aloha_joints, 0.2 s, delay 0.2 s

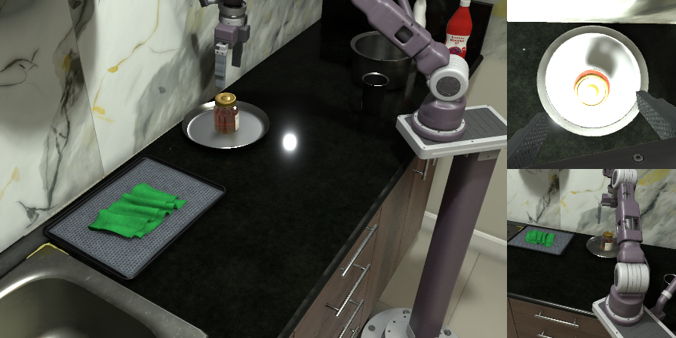R joints 30 48 10 55 -8 72 9, 573 -277 183, 7 -5 -100, -51 -86 0, 110. Camera 789 1023 883, -17 -77 -61, -98 21 0
[0.519, 0.844, 0.168, 0.958, -0.144, 1.263, 0.165, 1.00]

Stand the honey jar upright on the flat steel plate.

done
